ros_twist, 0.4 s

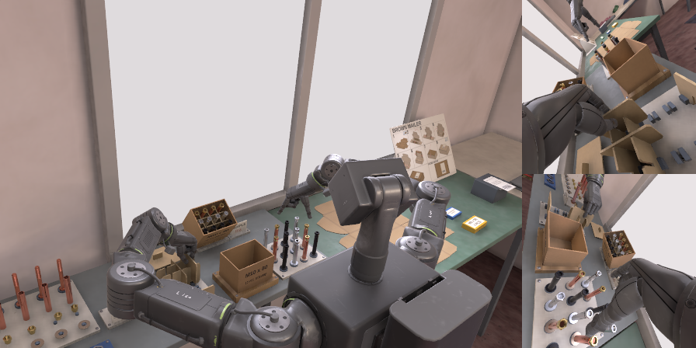R 526 -260 171, 0 0 -100, 71 70 0, 60, tips 13 -11 103, 13 88 104, 5 37 62, -9 34 56, -18 33 50. L 587 93 92, 1 -8 -100, -11 99 -8, 0, tips 13 -35 104, 13 -47 105, 6 -37 56, -8 -35 50, -18 -34 45. Base. Camera -349 621 952, 68 -57 -46, -61 -79 8

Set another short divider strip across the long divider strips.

right_twist: {linear: {x: 0.000, y: 0.000, z: 0.000}, angular: {x: 0.00, y: 0.00, z: 0.00}}
right_gripper: {position: 0.060}
right_thumb: {thumb_x: 0.000, thumb_y: 0.000, thumb_z: 0.000}
right_index: {index_x: 0.000, index_y: 0.000, index_z: 0.000}
right_middle: {middle_x: 0.000, middle_y: 0.000, middle_z: 0.000}
right_ring: {ring_x: 0.000, ring_y: 0.000, ring_z: 0.000}
right_little: {little_x: 0.000, little_y: 0.000, little_z: 0.000}
left_twist: {linear: {x: 0.000, y: -0.001, z: -0.012}, angular: {x: 0.00, y: 0.00, z: 0.00}}
left_gripper: {position: 0.000}
left_thumb: {thumb_x: -0.001, thumb_y: 0.016, thumb_z: 0.005}
left_index: {index_x: -0.002, index_y: -0.016, index_z: 0.004}
left_middle: {middle_x: 0.000, middle_y: 0.000, middle_z: 0.000}
left_ring: {ring_x: 0.000, ring_y: 0.000, ring_z: 0.000}
left_little: {little_x: 0.000, little_y: 0.000, little_z: 0.000}
cmd_vel: {linear: {x: 0.000, y: 0.000}, angular: {z: 0.000}}
